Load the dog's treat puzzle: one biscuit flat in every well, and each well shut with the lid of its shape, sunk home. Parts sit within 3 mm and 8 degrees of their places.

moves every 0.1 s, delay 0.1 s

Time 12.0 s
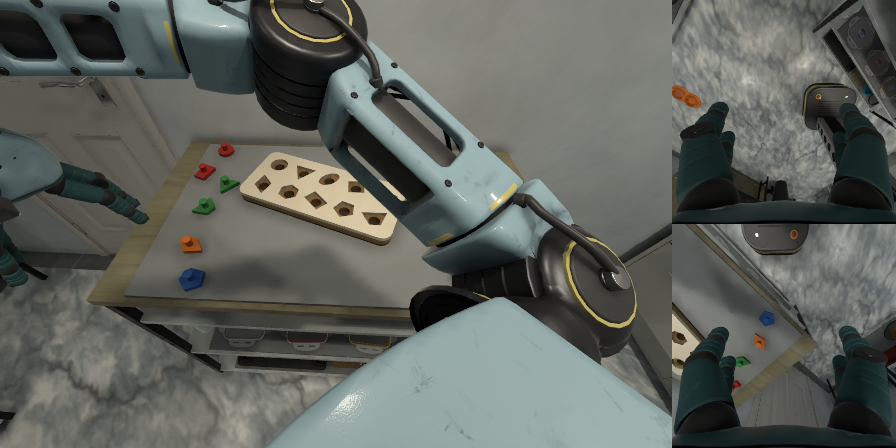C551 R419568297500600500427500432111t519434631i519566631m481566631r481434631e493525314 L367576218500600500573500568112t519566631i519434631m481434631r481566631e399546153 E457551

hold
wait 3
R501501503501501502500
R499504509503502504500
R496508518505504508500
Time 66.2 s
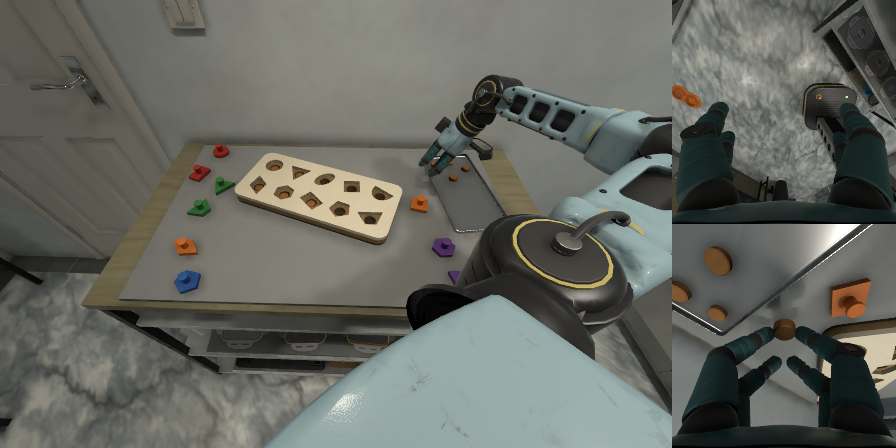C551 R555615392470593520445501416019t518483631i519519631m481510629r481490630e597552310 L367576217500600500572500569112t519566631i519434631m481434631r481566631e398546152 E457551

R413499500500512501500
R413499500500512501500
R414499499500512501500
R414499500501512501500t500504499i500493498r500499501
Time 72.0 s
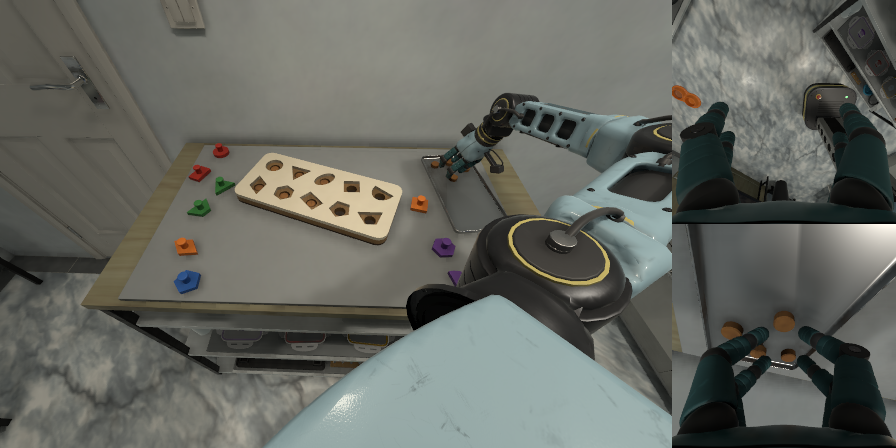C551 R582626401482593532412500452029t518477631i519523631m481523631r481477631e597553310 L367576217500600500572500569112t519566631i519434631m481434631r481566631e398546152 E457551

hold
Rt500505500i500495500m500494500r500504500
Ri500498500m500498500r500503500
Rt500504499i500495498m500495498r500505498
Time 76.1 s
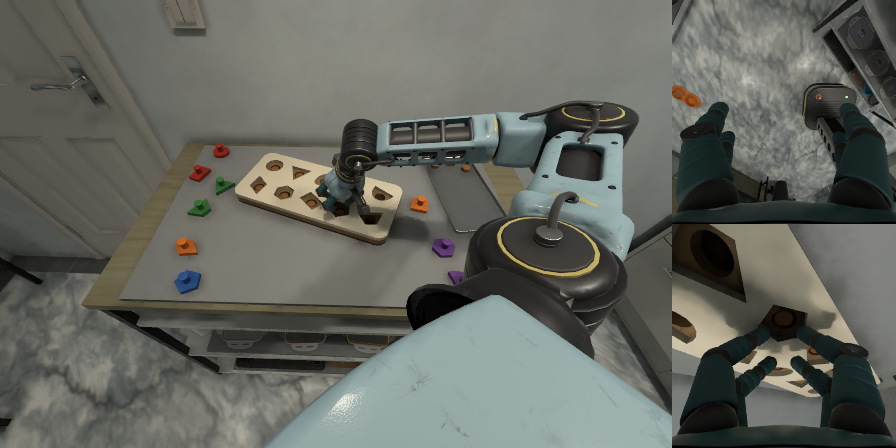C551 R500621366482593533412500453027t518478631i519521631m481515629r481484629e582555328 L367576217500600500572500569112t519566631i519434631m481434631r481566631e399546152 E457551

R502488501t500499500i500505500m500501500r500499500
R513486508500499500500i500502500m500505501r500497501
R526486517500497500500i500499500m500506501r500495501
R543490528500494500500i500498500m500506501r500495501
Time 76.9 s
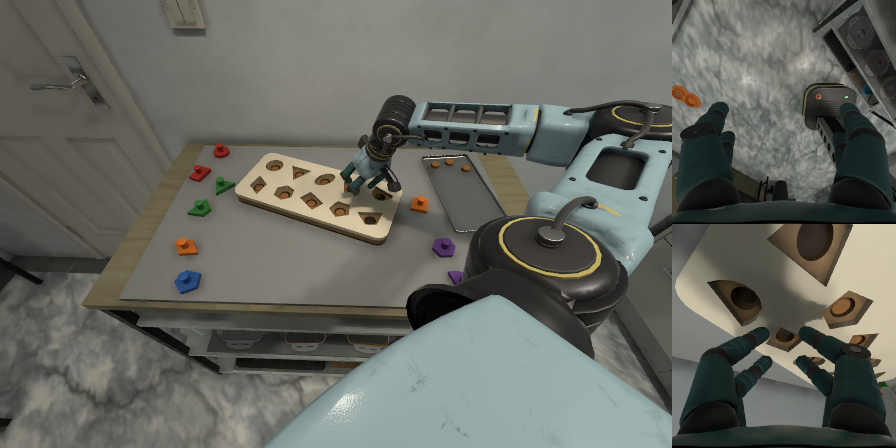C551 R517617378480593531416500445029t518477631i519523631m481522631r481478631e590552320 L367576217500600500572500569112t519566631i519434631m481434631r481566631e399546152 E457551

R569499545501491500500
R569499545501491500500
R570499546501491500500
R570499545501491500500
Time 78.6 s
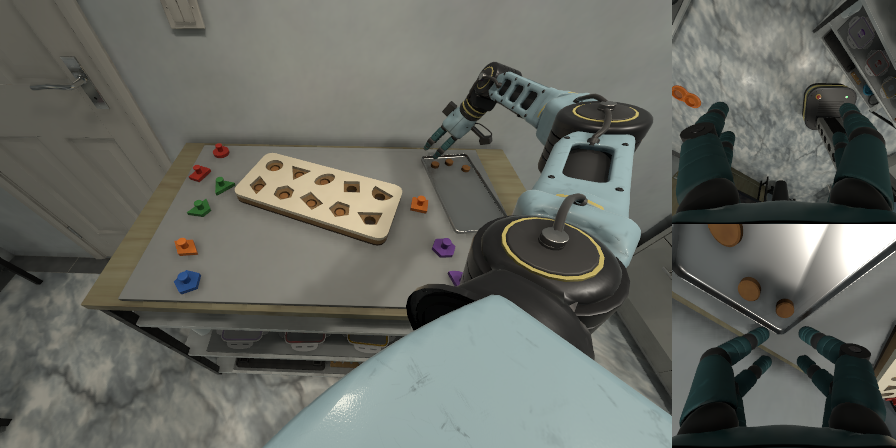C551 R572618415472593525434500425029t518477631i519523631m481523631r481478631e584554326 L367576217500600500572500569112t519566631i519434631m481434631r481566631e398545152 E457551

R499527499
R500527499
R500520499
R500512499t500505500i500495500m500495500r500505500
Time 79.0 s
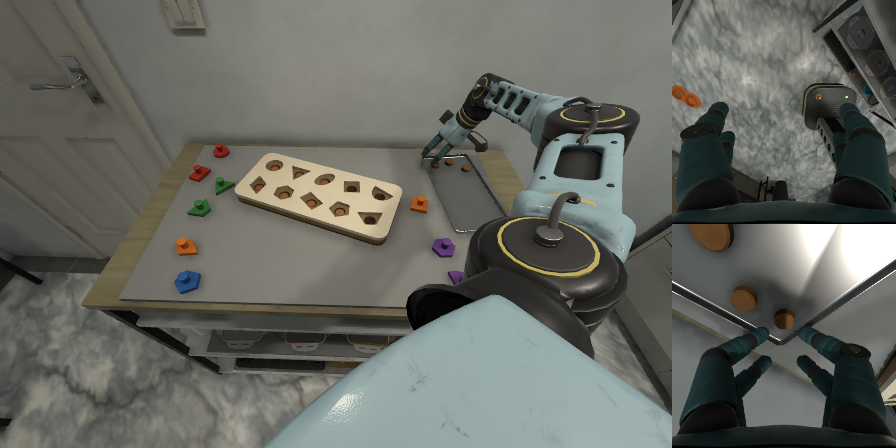C551 R571625415472593525434500425029t518477631i519523631m481523631r481478631e582556327 L367576217500600500572500569112t519566631i519434631m481434631r481566631e399545152 E457551

hold
R500502498t500505500m500495500
Rt500504500i500495500m500495500r500504500
Rt500502499i500496499m500496499r500503499
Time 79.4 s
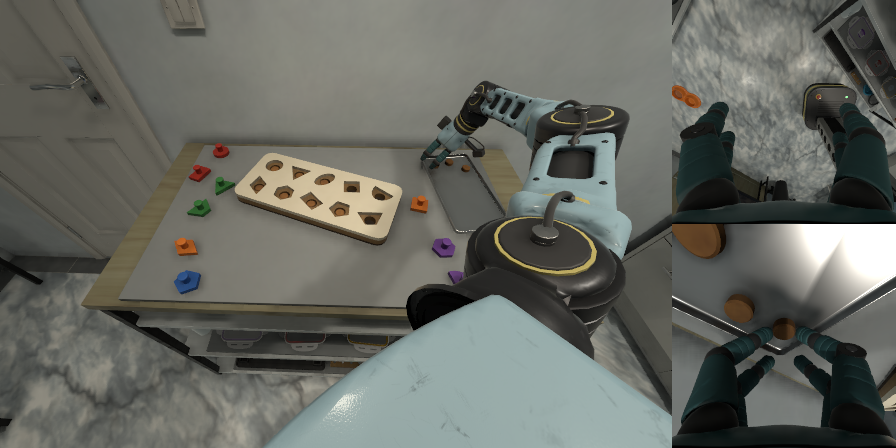C551 R571628415472593525434500425022t518481631i519519631m481519631r481482631e581557328 L367576217500600500572500569112t519566631i519434631m481434631r481566631e399546152 E457551

Rt500504498i500494498m500495498r500505498
R500498499
R499488499t500505499i500492498m500495499r500505499
R495476497500501500500
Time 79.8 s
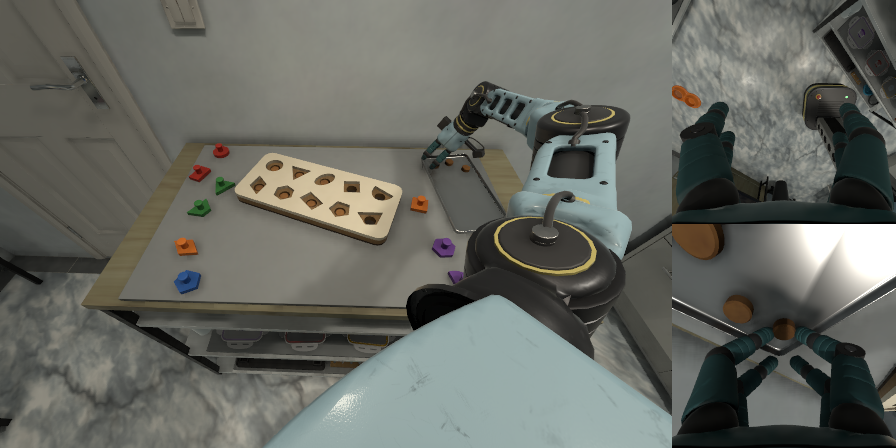C551 R571628415472593525434500425020t518482630i519519631m481514630r481486630e582556328 L367576217500600500572500569112t519566631i519434631m481434631r481566631e399545152 E457551

R479465490500503500500
R462461482500506500500
R443469473500509500500
R431480468501511500500
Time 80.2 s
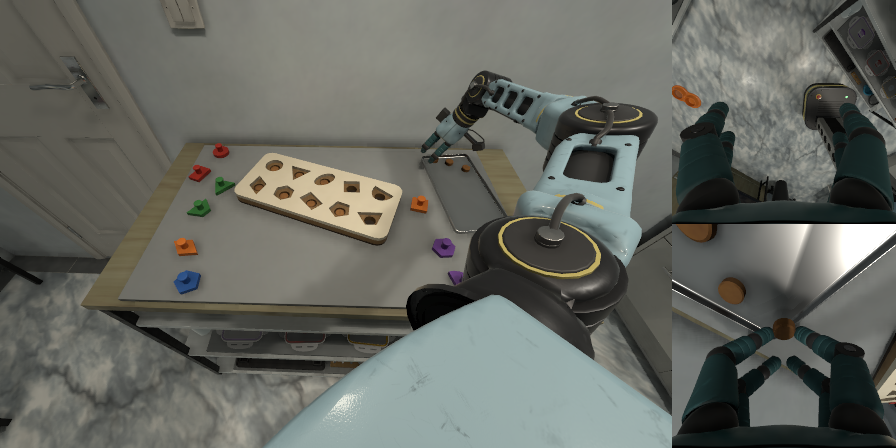C551 R565619412474593526431500428019t518482631i519518631m481510629r481489629e588553322 L367576217500600500572500569112t519566631i519434631m481434631r481566631e398545152 E457551

R423490465501512501500
R420496463500512501500
R418499462500512501500
R418499462500512501500
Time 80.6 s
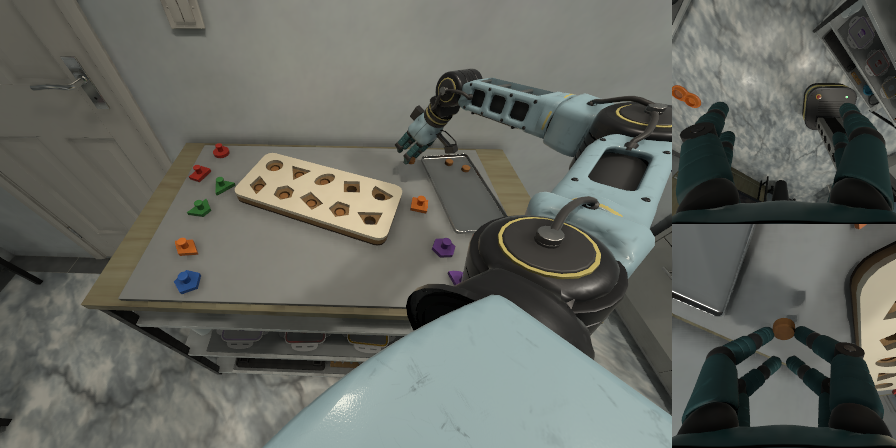C551 R546615404477593529423501436019t518482631i519518631m481510629r481489629e591551319 L367576217500600500572500569112t519566631i519434631m481434631r481566631e398545152 E457551

R419500462500512501500
R422501463500512501500
R434503468500510501500
R448506475500508501500
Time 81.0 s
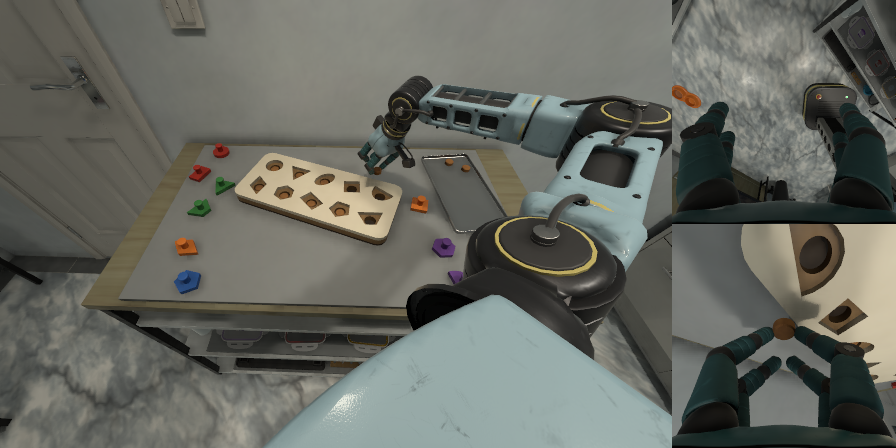C551 R521616393481593532416501446019t518482631i519518631m481510629r481489629e587552323 L367576217500600500572500569112t519566631i519434631m481434631r481566631e399545152 E457551

R467506484
hold
R493501496
hold
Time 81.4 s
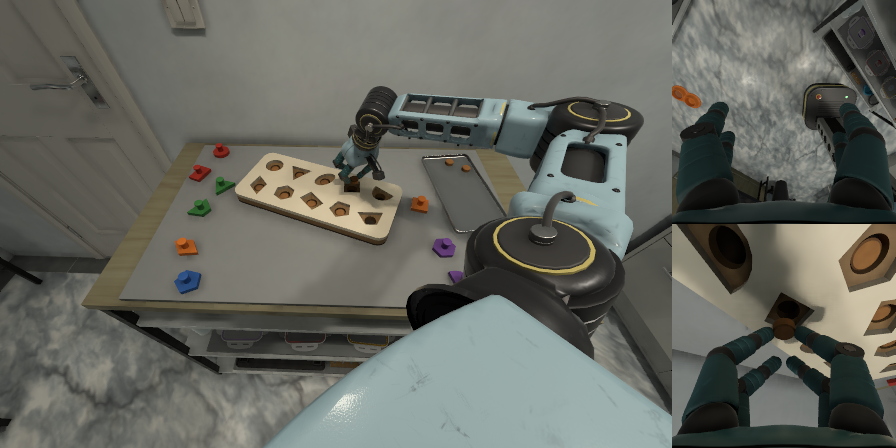C551 R508617386483593534412501452019t518483631i519518631m481510629r481489629e582555328 L367576217500600500572500569112t519566631i519434631m481434631r481566631e399546152 E457551

R500499499499500501500
hold
hold
hold
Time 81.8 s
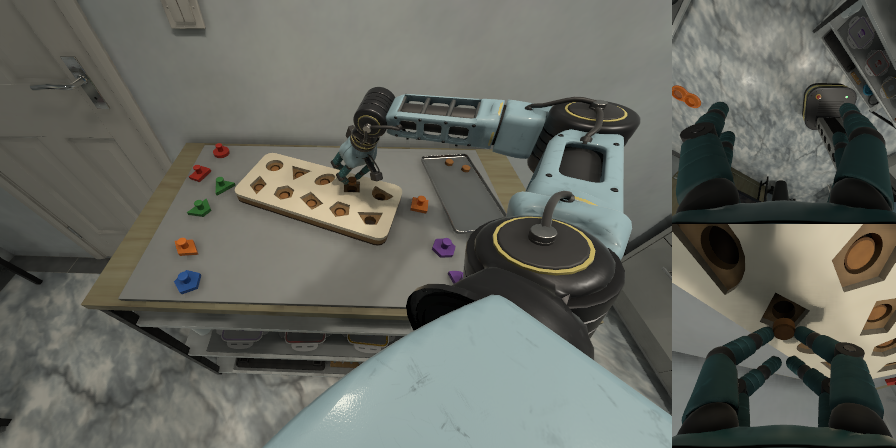C551 R508617386482593533412500452019t518483631i519518631m481510629r481489629e582555328 L367576217500600500572500569112t519566631i519434631m481434631r481566631e399546152 E457551

R501507499
R501513499
R501514499
R501510499t500504499i500494498
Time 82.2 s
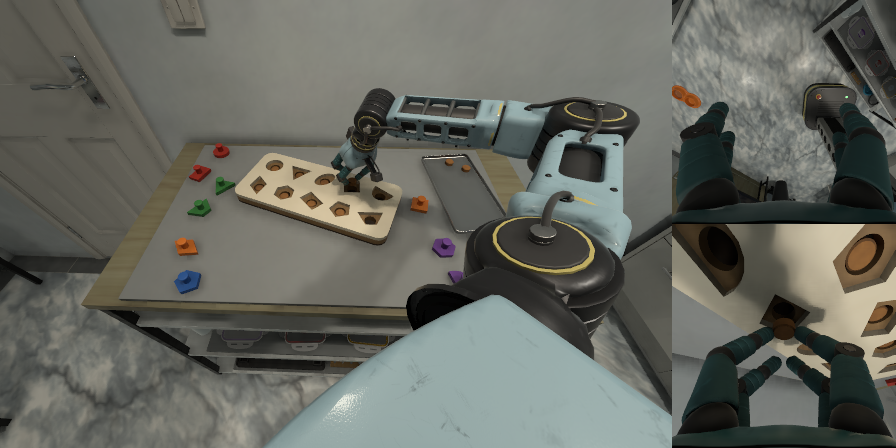C551 R508619386482593533412500452019t518483631i519518631m481510629r481489629e581555328 L367576217500600500572500569112t519566631i519434631m481434631r481566631e399546152 E457551

Rt500501500i500498500
Rt500499500i500501500m500501500r500499500
Rt500497500i500503500m500504500r500496500
Rt500495499i500505499m500505500r500495500
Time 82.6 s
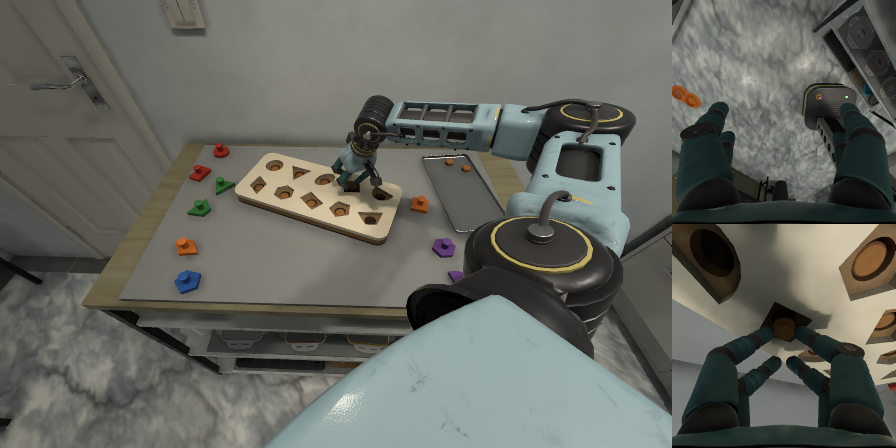C551 R508621386482593533412500452022t518481631i519519632m481510629r481489629e581555328 L367576217500600500572500569112t519566631i519434631m481434631r481566631e399546152 E457551

Rt500496500i500504500
Rt500499500i500501500m500507501r500494501
hold
hold
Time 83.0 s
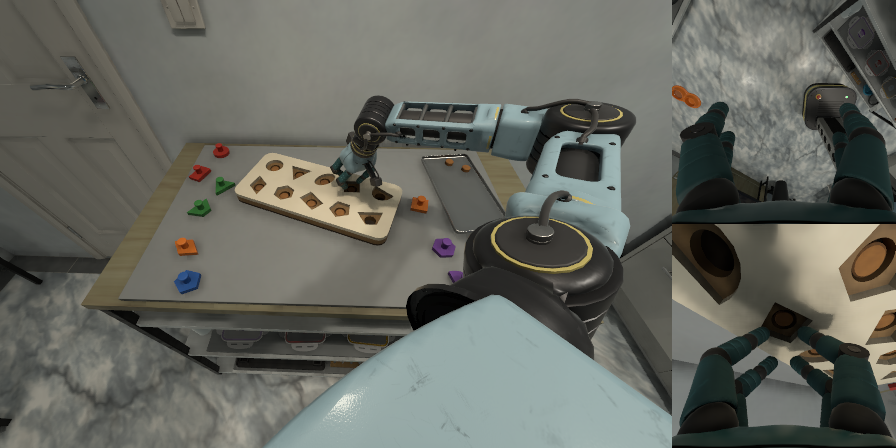C551 R508621386482593533412500452028t518478631i519522631m481515630r481484629e581555328 L367576217500600500572500569112t519566631i519434631m481434631r481566631e399546152 E457551

R500494499
R503489500500501500500t500499500i500502500m500503500r500497500
R516485504500505500500r500497501
R532485509500511500500i500501500m500503501r500497501
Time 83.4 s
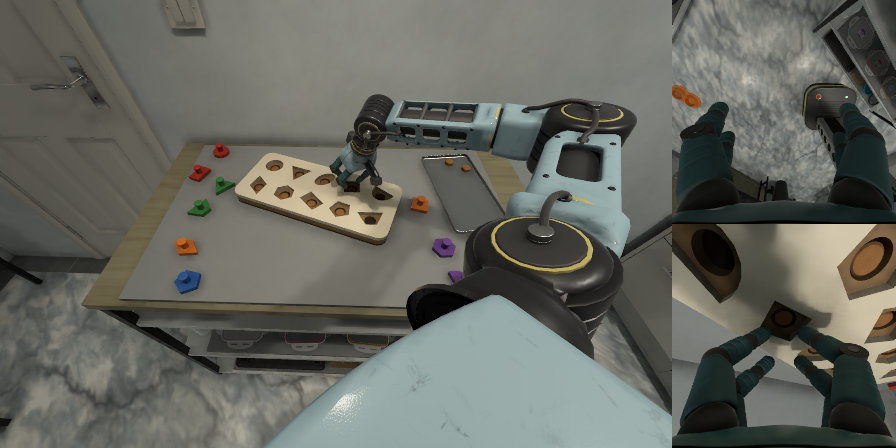C551 R508620386482593533412500453028t518478631i519523631m481520630r481480630e582555328 L367576217500600500572500569112t519566631i519434631m481434631r481566631e399546152 E457551

R553488514500517500500
R568493519500523500500r500498500
R578497521500526500500m500501500e523493477 Le499499500
R583498523500528499500r500499500
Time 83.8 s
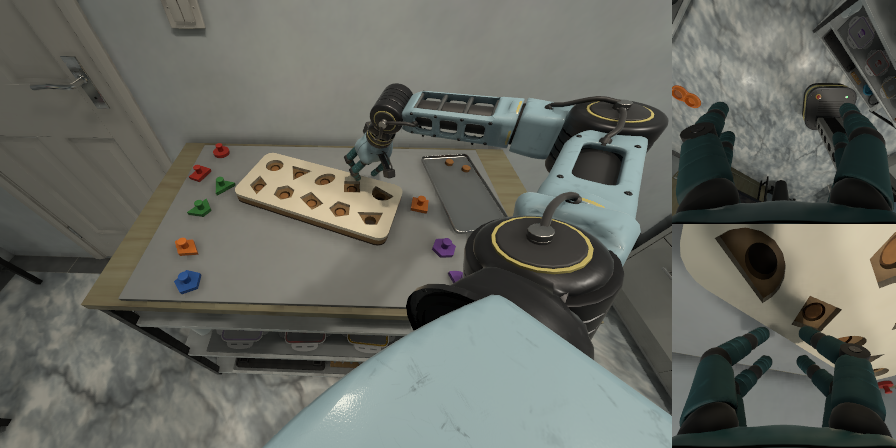C551 R520617390487593535406500465029t518477631i519523631m481523631r481478631e587553324 L367576217500600500572500569112t519566631i519434631m481434631r481566631e399546152 E457551

R585499523501528499500
R586500522500529499500
R586500522501529500500
R586499522500529500500
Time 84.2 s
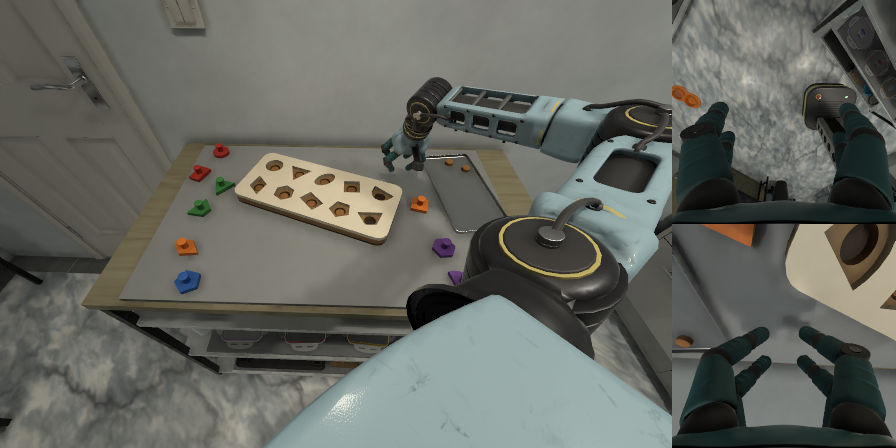C551 R545616398497593537400500493029t518477631i519523631m481523631r481477631e592551317 L367576217500600500572500569112t519566631i519434631m481434631r481566631e399546152 E457551

R586499522501529499500
R585499522500528499500
R584499521501528499500
R581500520501527499500
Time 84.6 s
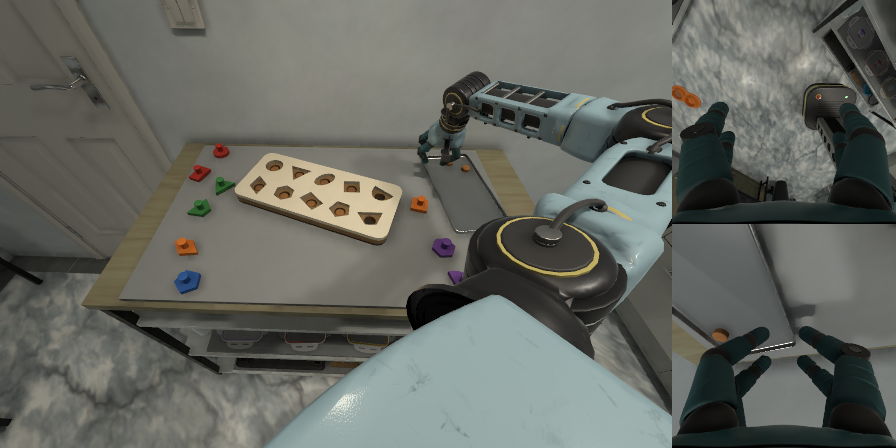C551 R571617405508593536403500524029t518477631i519523631m481523631r481477631e594550315 L367576217500600500572500569112t519566631i519434631m481434631r481566631e398546152 E457551

R569502517501524499500
R555504513501519499500
R535504508
hold
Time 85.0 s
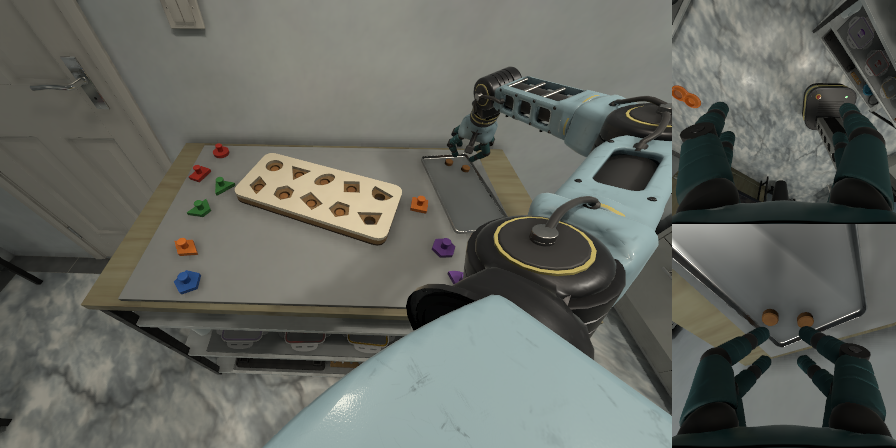C551 R593617410517593533412500548029t518477631i519523631m481523631r481477631e592551318 L367576217500600500572500569112t519566631i519434631m481434631r481566631e398546152 E457551

R507500501
R502499499500501500500
R501499499500501500500
R500499499
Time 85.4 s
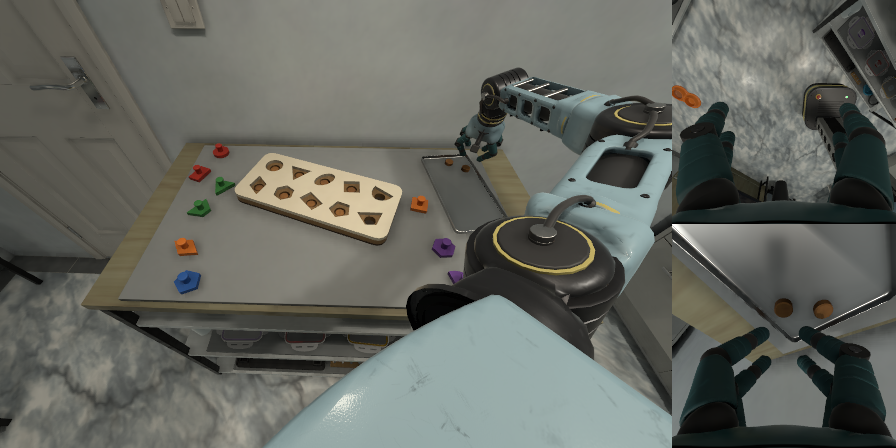C551 R598618412519593532415500552029t518477631i519523631m481523631r481477631e591551319 L367576217500600500572500569112t519566631i519434631m481434631r481566631e398546152 E457551

hold
R500501499
R500510499
R501520499
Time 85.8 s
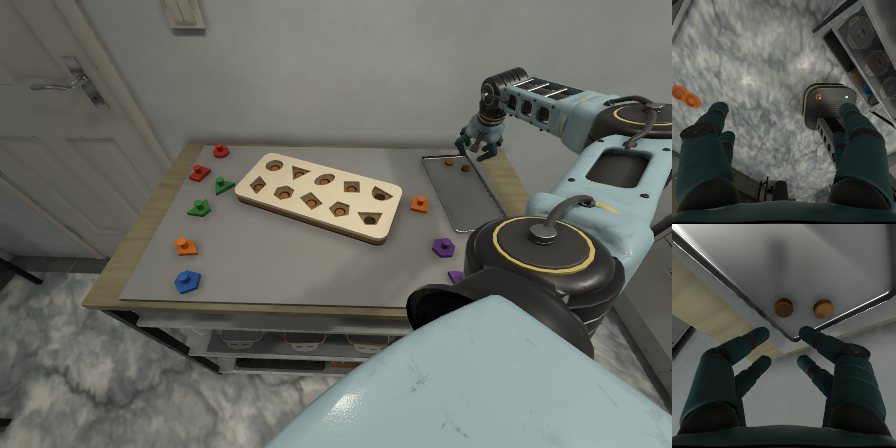C551 R598619412520593532415500553029t518477631i519523631m481523631r481477631e591551319 L367576217500600500572500569112t519566631i519434631m481434631r481566631e398545152 E457551

R501527500
R500527500
R500520500
R500512499t500505500i500495500m500495500r500505500
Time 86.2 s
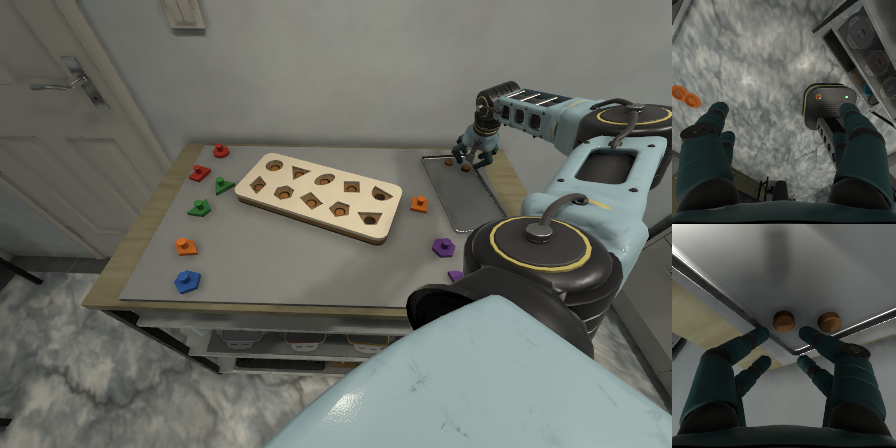C551 R598627412520593532415500553029t518477631i519523631m481523631r481477631e589553321 L367576217500600500572500569112t519566631i519434631m481434631r481566631e398545152 E457551

hold
Rt500505500i500495500
Rt500504500i500495500m500495500r500505500
Rt500503499i500495499m500496499r500503499
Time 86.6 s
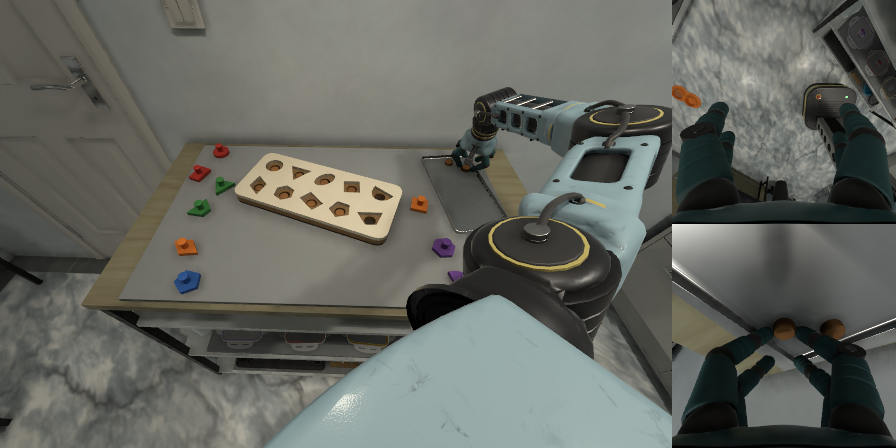C551 R598628412520593532415500553021t518482631i519519631m481518631r481482631e589553321 L367576217500600500572500569112t519566631i519434631m481434631r481566631e399546152 E457551

Ri500494498m500496499r500504499
R500498499t500505498i500491497m500494498r500506498
R499489498500499500500
R495477496500496500500
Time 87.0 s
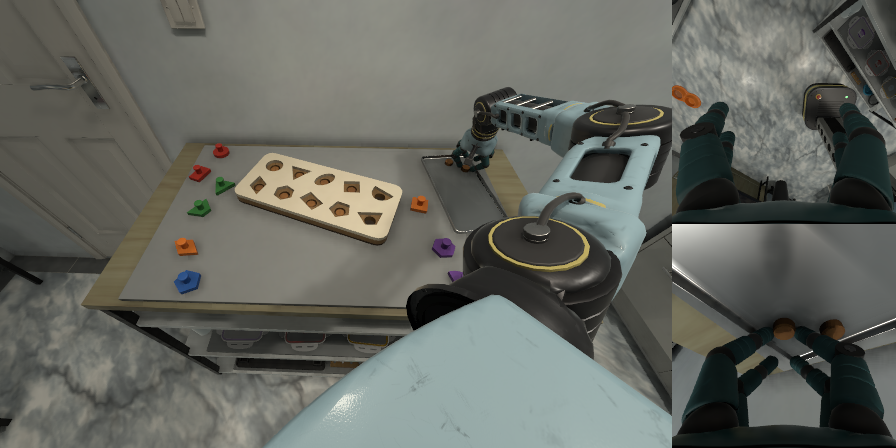C551 R598628412520593532415500553019t518483631i519518631m481513630r481487630e589553321 L367576217500600500572500569112t519566631i519434631m481434631r481566631e398545152 E457551

R482466487500487500500i500493498m500499500r500501500e518493480
R466461477500477500500t500504499i500494498m500501500r500499500e525492469
R449469466500466500500
R437480459500457500500
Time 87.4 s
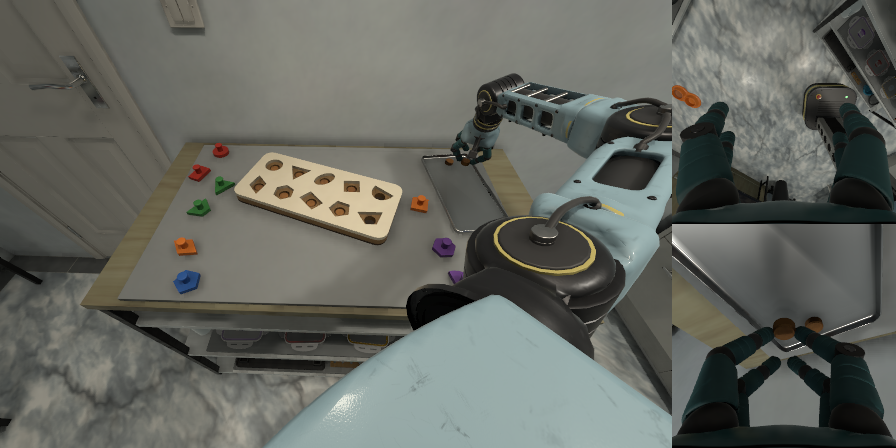C551 R590617407514593535407500536019t518483631i519518631m481512629r481488629e595550314 L367576217500600500572500569112t519566631i519434631m481434631r481566631e398545152 E457551

R429492453500452500500t500505499i500493498
R425497451500450500500m500499500r500501500
R423499449499449501500i500492498e512496476
R423499448499448501500e509498481
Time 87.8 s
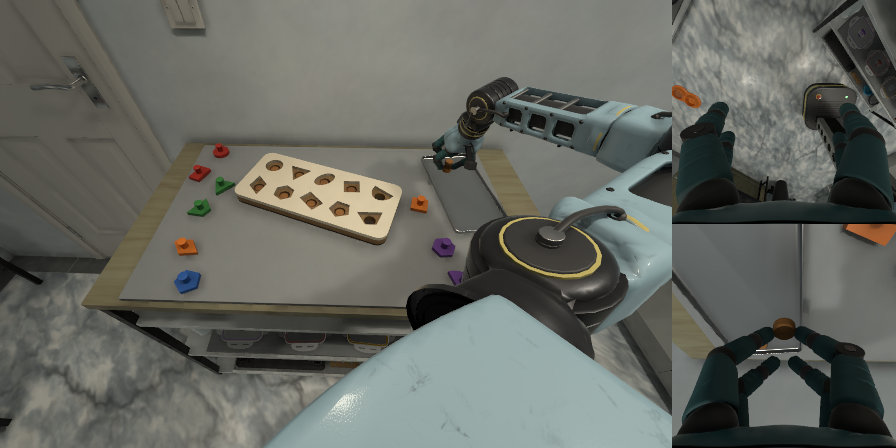C551 R571615395499592538400501494019t518483631i519518631m481512629r481488629e600548306 L366576217500600500572500569112t519566631i519434631m481434631r481566631e398545152 E457551

R423500447499448501500e506500487
R424500446499448501500e502501495
R424500445499448501500e501503499
R425500445499448501500
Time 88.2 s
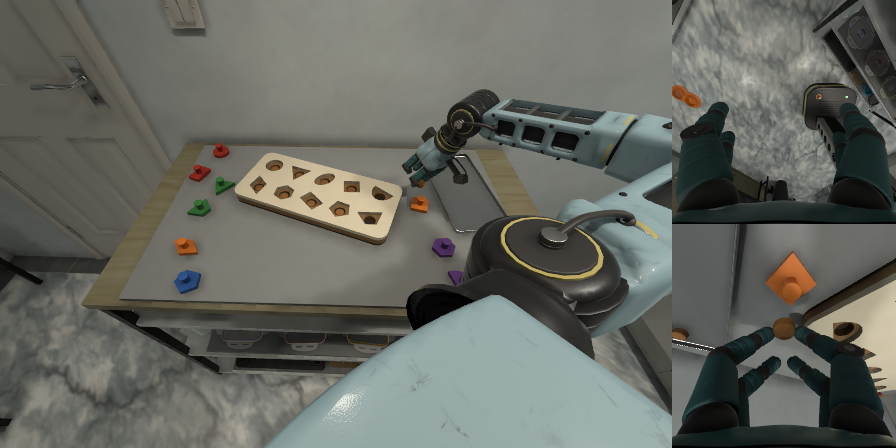C551 R548615380480593532417501444019t518483631i519518631m481511629r481489629e602547301 L367576217500600500572500569112t519566631i519434631m481434631r481566631e398545152 E457551

R426501445499448501500
R429502447499450501500
R440504454499457501500
R453506463499466501500
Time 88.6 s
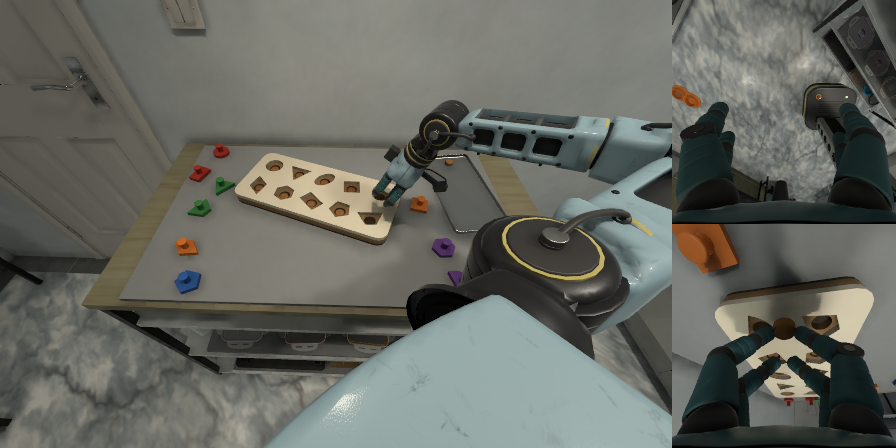C551 R526616364467593517457501410019t518483631i519518631m481511629r481489629e601548304 L367576217500600500572500569112t519566631i519434631m481434631r481566631e398545152 E457551

R470506476499478501500
hold
Ri500493498m500501500r500499500
Rt500504499i500494498
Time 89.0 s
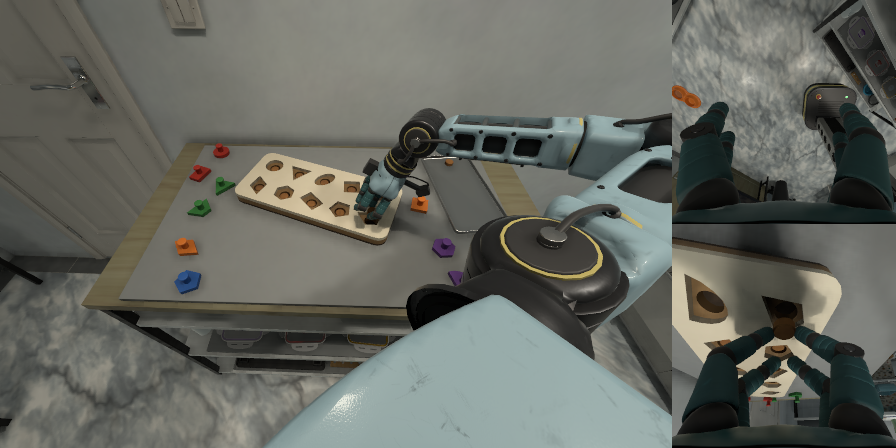C551 R516618356464593508479500402019t518483631i519518631m481511629r481489629e598549310 L367576217500600500572500569112t519566631i519434631m481434631r481566631e399546152 E457551

hold
hold
R500506499
R500511499
R500512499
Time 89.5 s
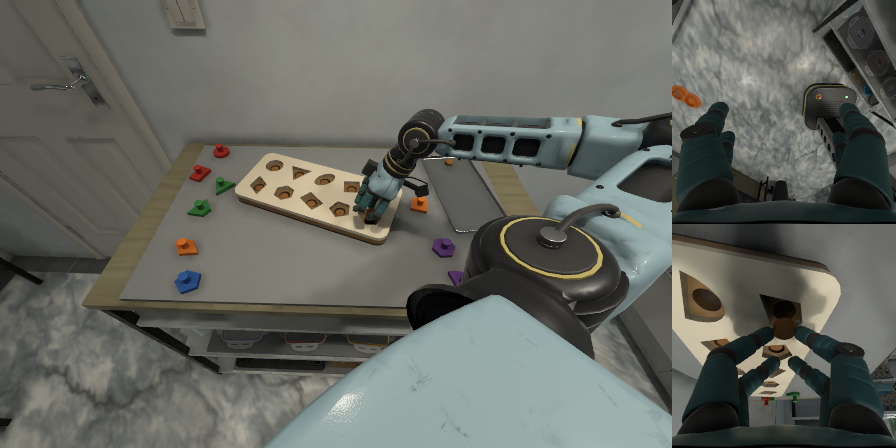C551 R516618356463593508480500402019t518483631i519518631m481512629r481488629e598549310 L367576217500600500572500569112t519566631i519434631m481434631r481566631e399546152 E457551

R501509499t500503499i500495498
Rt500501500i500498500
Rt500499500i500501500m500501500r500499500
Rt500497500i500503500m500503500r500496500
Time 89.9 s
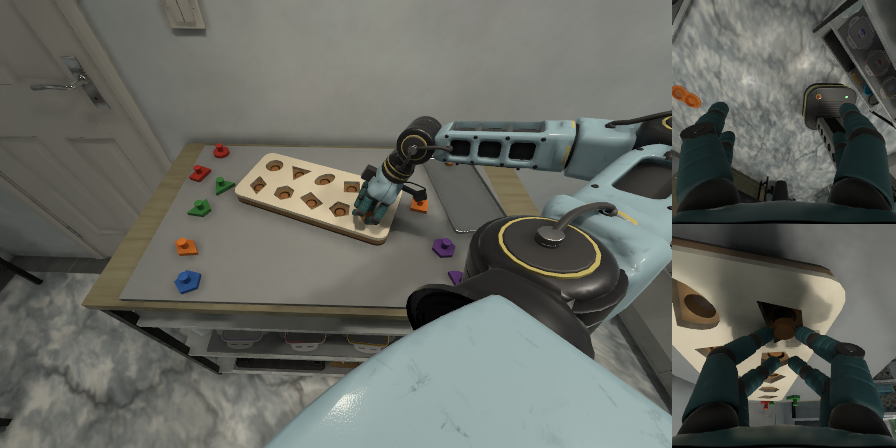C551 R516621356463593507480500402020t518482631i519519631m481512629r481488629e597549311 L367576217500600500572500569112t519566631i519434631m481434631r481566631e399546152 E457551

Rt500495500i500504500m500505500r500495500
hold
Rt500498500
hold
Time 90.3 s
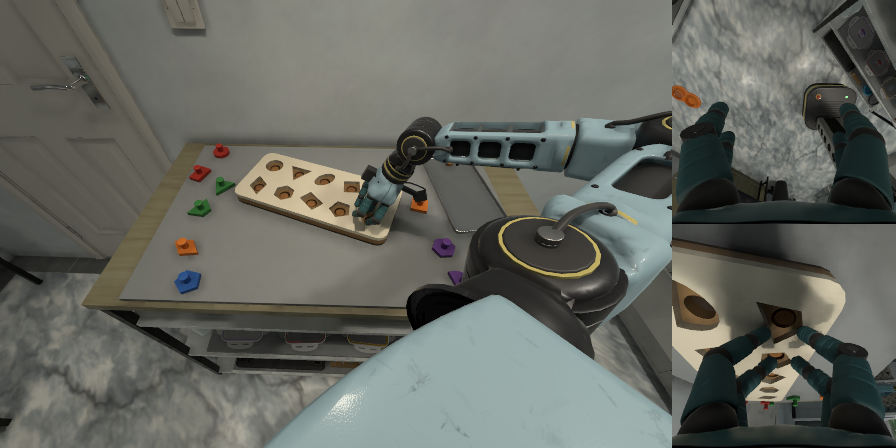C551 R516621356463593508480500402027t518478631i519522631m481516629r481484629e597549311 L367576217500600500572500569112t519566631i519434631m481434631r481566631e399546152 E457551

R500499499
R500494499
R502489501500501500500t500499500i500502500m500503501r500497501
R512486510500505500500i500500499m500504501r500496501e506503492
R525486522500511500500m500505502r500495502e506501489
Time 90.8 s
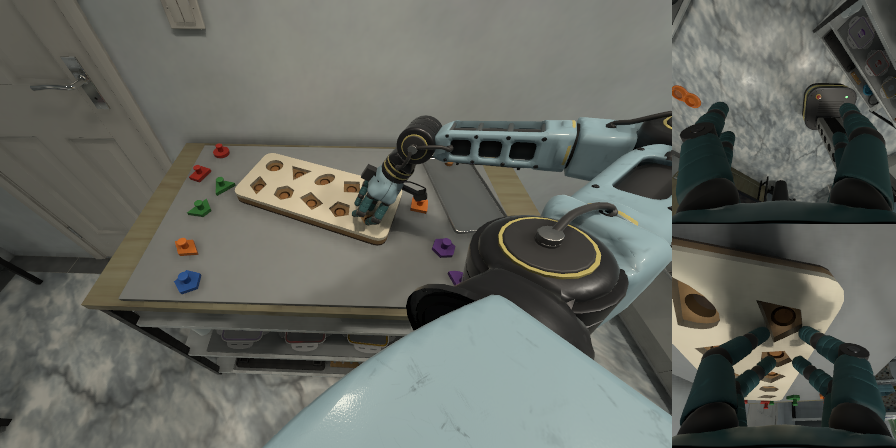C551 R516620356463593508479500402030t518477631i519524632m481518630r481482630e598549310 L367576217500600500572500569112t519566631i519434631m481434631r481566631e399545152 E457551

R540490536500517500500i500499500m500504501e507502488
R552494547500523500500
R559497554500526500500
R564499557501528500500r500499500
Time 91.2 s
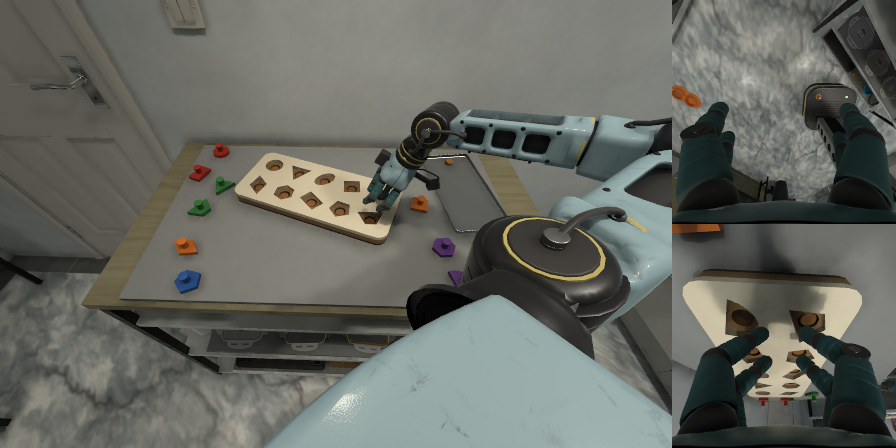C551 R527616367465593514463500407030t518477631i519523631m481522631r481478631e600549306 L367576217500600500572500569112t519566631i519434631m481434631r481566631e399545152 E457551

R565500558501528500500
R566499559501529499500e497502506
R566499559501529499500e494504511
R566499559501529499500e491505516
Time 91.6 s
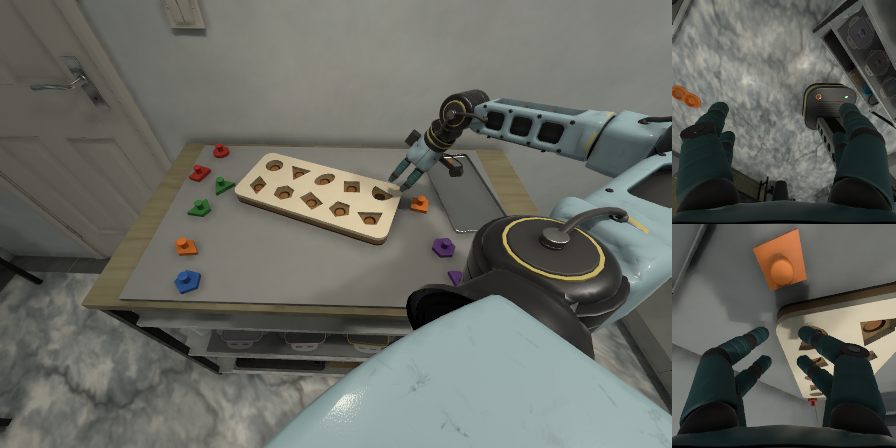C551 R544616383469593522441499419030t518477631i519523631m481523631r481477631e600549307 L367576217500600500572500569112t519566631i519434631m481434631r481566631e398545152 E457551

R566499558501529499500e488505520
R566500558501529499500e484506525
R565500557501529499500
R563501555501528499500
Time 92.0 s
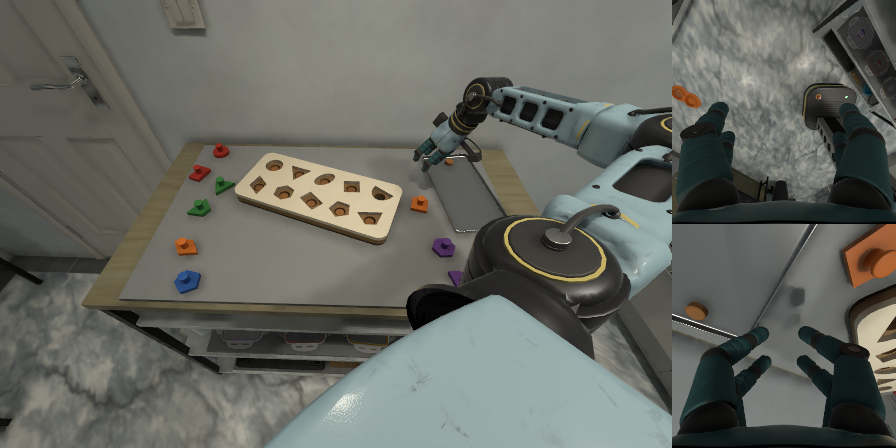C551 R566616403478593530418499443030t518477631i519523631m481523631r481477631e595551314 L367576217500600500572500569112t519566631i519434631m481434631r481566631e398545152 E457551

R554502546501524499500
R543504536501519499500
R528504523
R515502512502507499500
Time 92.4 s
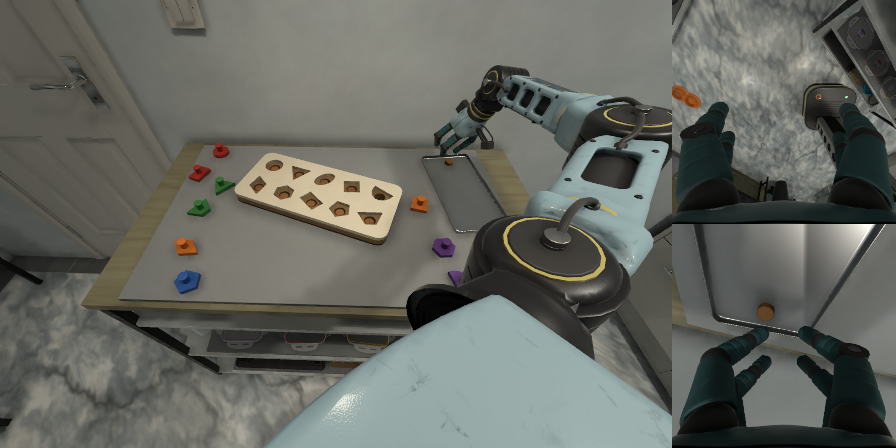C551 R581617416485593534407499463030t518477631i519523631m481523631r481477631e588553322 L367576217500600500572500569112t519566631i519434631m481434631r481566631e398545152 E457551

hold
R502500501
hold
hold
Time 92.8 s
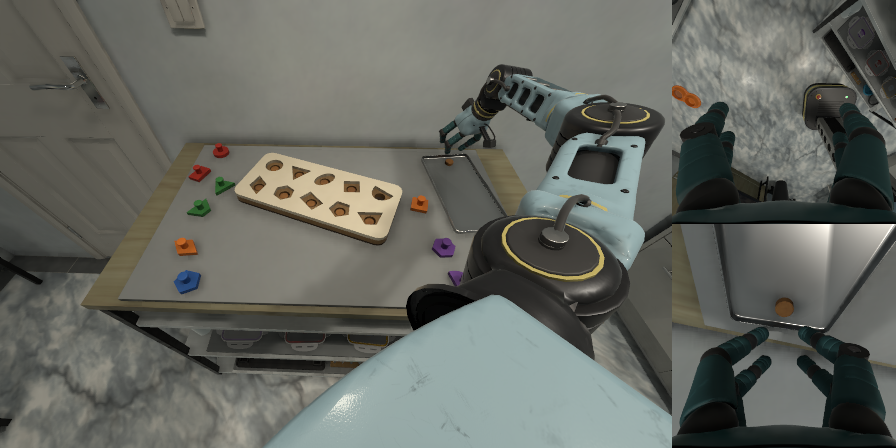C551 R585618419488593536405500468030t518477631i519523631m481523631r481477631e586554324 L367576217500600500572500569112t519566631i519434631m481434631r481566631e398545152 E457551

R500511499
R499521499
R499527498
R500527499
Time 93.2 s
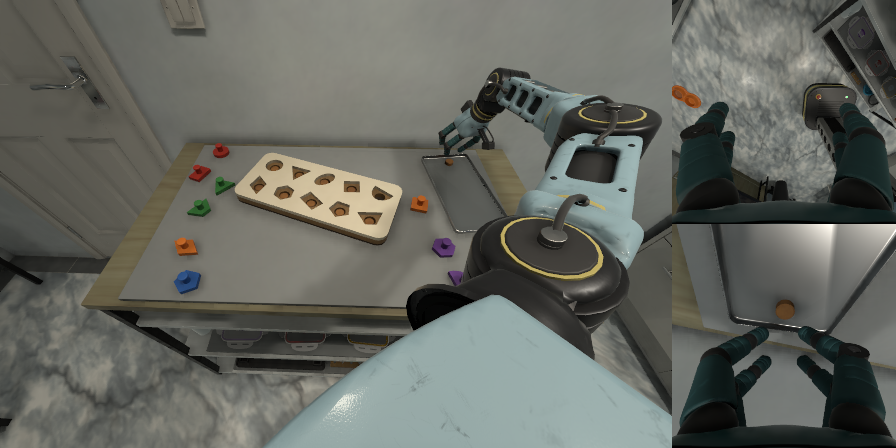C551 R585621420488593536405500468030t518477631i519523631m481523631r481477631e585555325 L367576217500600500572500569112t519566631i519434631m481434631r481566631e398545152 E457551

R500520498
R500512499t500506500i500494500m500496500r500505500
hold
Rt500506500i500494500m500496500r500505500
